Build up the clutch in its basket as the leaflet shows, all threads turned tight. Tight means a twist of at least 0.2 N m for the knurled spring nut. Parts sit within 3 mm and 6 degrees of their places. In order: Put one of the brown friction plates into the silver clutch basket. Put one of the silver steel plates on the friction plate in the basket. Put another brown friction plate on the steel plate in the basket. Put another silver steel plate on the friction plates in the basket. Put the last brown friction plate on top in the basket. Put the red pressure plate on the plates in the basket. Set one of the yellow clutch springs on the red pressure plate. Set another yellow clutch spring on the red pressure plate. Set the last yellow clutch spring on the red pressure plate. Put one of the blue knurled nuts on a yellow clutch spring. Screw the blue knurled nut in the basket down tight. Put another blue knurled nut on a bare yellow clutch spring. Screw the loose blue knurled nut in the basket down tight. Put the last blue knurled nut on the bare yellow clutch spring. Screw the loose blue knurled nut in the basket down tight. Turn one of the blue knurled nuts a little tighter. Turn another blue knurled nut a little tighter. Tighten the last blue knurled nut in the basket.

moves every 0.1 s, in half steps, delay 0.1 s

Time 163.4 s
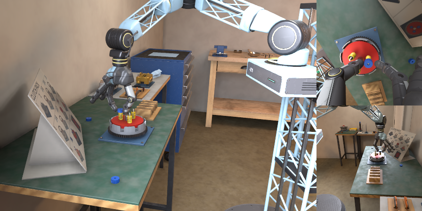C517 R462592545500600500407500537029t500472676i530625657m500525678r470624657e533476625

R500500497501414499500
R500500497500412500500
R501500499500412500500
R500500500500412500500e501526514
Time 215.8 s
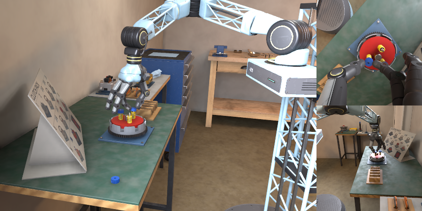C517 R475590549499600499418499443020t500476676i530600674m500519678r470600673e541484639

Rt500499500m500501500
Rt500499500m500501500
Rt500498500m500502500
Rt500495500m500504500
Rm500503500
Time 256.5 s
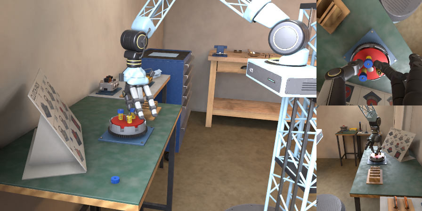C517 R476593548500600500557500418026t500471676i530621660m500521678r470620661e539447609

R500500500500504500500m500495500
R500500500500512500500t500501499m500498499
R499500501500522500500t500511497i500497503m500485494r500498502
R499500501500530500500t500519493i500493506m500473486r500494505
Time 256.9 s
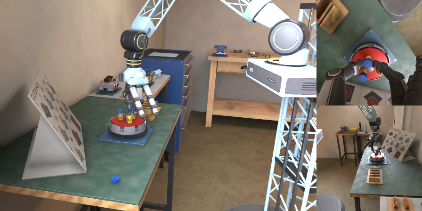C517 R475593548500600500552500415023t500471676i530624657m500518678r470625657e539447608

R500498500500536500500t500525491i500493506m500465481r500490508e501490487
R500498500500538500500t500525490i500492506m500463479
R500498500500538500500t500522491i500492506m500467482r500492506
R500498500500536500500t500518493i500492506m500472486r500492505
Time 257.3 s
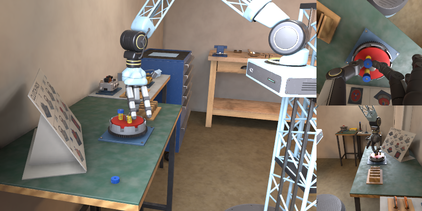C517 R475594548500600500529500404018t500474675i530616664m500516677r470615665e539445605

R500498500501536501500t500521492i500492505m500468484r500492505
R501498501500538500500t500524491i500492505m500464481r500492505
R500498500500532500500t500525490i500492505m500463480r500492505
R500498500500522500500i500492505r500492505
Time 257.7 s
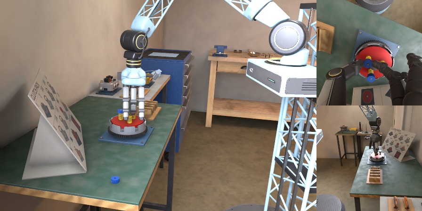C517 R475593548500600500504500400019t500474675i530606671m500516677r470606671e539442601

R501498501500516500500i500493503r500494503
R501498501500514500500i500496502
R501498501500514500500
R500498500501514501500i500496501r500497501
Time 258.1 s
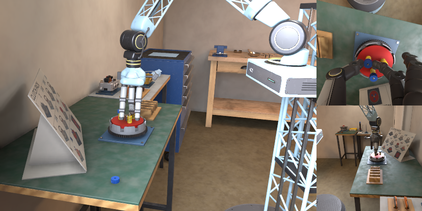C517 R475593548500600499493499400019t500475675i530598675m500516677r470598675e539442600

R501498499501514501500i500497501r500497501
R501498499500514500500
R501498501500514500500
R500500500500500500500
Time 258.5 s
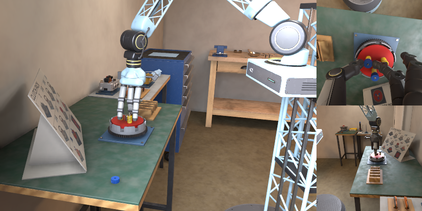C517 R475593548500600500484500401019t500475675i530596676m500516677r470595676e539441598

hold
hold
hold
hold
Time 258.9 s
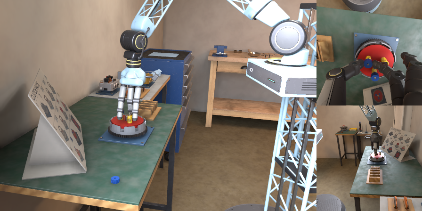C517 R475594548499600500486500401018t500475675i530596676m500516677r470595676e539441598

Rt500521492i500499500m500468484
Rt500509497m500486494
Rt500499500i500501500m500499500
Ri500501500m500501500
hold
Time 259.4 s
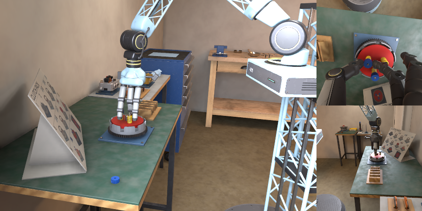C517 R475593548499600500486500401022t500472676i530596676m500518678r470595676e539441598

R500500500500500500500t500500499
Rt500498500m500501500
Rt500494500i500507497m500507500r500507497
Rt500492500i500517490m500512499r500516491
Rt500494500i500520488m500509500r500517490
R501498501t500498500i500516489r500516489
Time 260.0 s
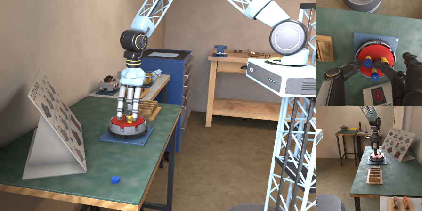C517 R475593548499600500486500401036t500466675i530607670m500526677r470605671e539441598

R501474499500494500500t500502500i500513490m500504501r500513490
R500444497500484500500r500510492
R499420486501462501500t500503500i500506495m500501500
R498416472501436499500r500504498
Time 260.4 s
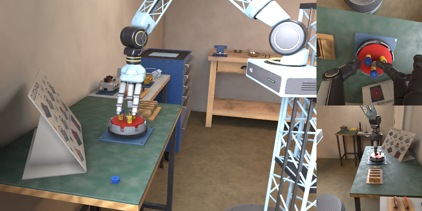C517 R475586548499600500494500400040t500467675i530622659m500530678r470621660e544436600

R496428448501420499500m500499500
R493444430501416499500r500502499
R494462414501416499500e476524494
R492476404501418499500e464534486
